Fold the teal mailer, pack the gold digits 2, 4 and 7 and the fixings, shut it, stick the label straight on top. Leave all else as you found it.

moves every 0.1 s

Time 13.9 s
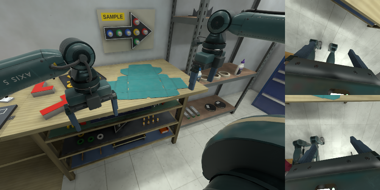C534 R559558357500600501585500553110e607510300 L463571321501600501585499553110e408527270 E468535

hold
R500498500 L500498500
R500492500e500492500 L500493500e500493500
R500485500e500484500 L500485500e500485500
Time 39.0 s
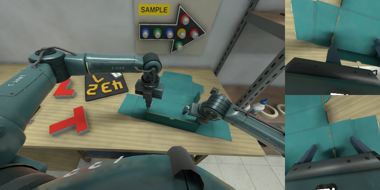C544 R565619336514588546596500471110e612573260 L507606341500600499596500471000e433545329 E515546

R503512509503500499500
R502515508
R500515503 L499505500500500500500
L501494507502500500500
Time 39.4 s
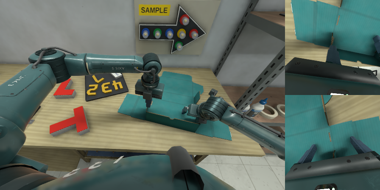C544 R566621339514587548596500471110e611575260 L507606341500600499596500471000e433545330 E515546

R501515500 L505482518505500499500
L510481536509500497500
L513491549513500496500
L515497555515500496500
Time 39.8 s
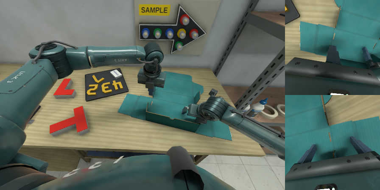C544 R566621339514587548596500471110e611575260 L512599357505599515596500472000e435542330 E515546

L515498555515500496500
L515500555512500497500
L515503554508500498500
L516507553
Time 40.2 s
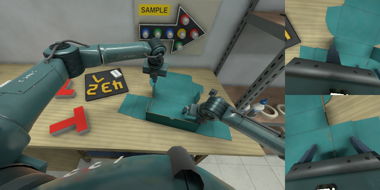C544 R566621339514587548596500471110e611575260 L517598377508595529596500472000e444541331 E515546

L515508548
L509506530
L504503511
hold
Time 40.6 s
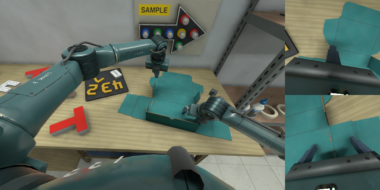C544 R566621339514587548596500471110e611575260 L521600390509595530596500472000e456543330 E515546

hold
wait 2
L501503502
L501504503
hold
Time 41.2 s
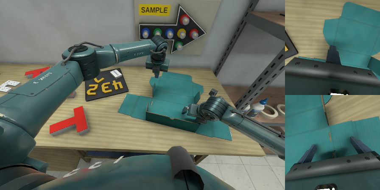C544 R566621339514587548596500471110e611575260 L521601390509595530596500472000e456543330 E515546

hold
hold
L500514501
L499527501
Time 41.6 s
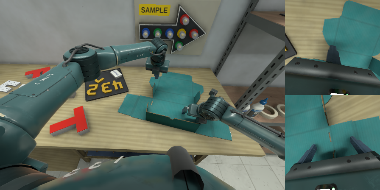C544 R566621339514587548596500471110e611575260 L521604390509595530596500472000e456544330 E515546

L499532500
L500528499
L498517494
L496503490
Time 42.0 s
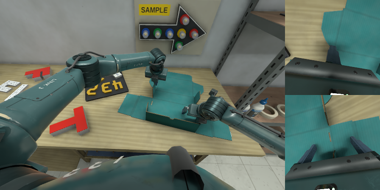C544 R566621339514587548596500471110e611575260 L520613388509595530596500472000e456549329 E515546

L496491487
L496486484
L496485481
L495486479
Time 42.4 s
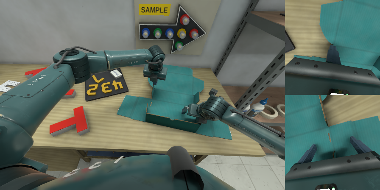C544 R566621339514587548596500472110e611575259 L518606382509595531596500472000e448546330 E515546

R501515500 L494489476
L493497473
L493503474
R502514500499501500460 L493508475
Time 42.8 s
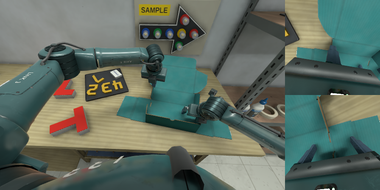C544 R566621339514587548596500472110e611575260 L516601373510594532596500472000e440543331 E515546

R501511500499501500460 L494511478
R501507501499501500460 L494514481
R501507501499500500460 L496515489
R501507501499500500460 L497515495
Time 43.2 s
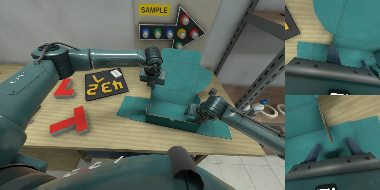C544 R566621339514587548596500472078e611575260 L514601367510594532596500472000e436542330 E515546

R501507501499501500460
R501507501499501500466
hold
hold
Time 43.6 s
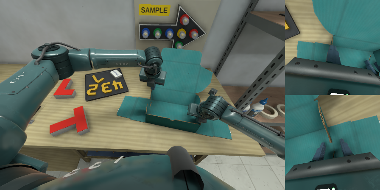C544 R566621339514587547596500471042e611575260 L514601367510595531596500472000e436542330 E515546

hold
hold
L496516489498497501500
R501507500500500500460 L494517478498495501500
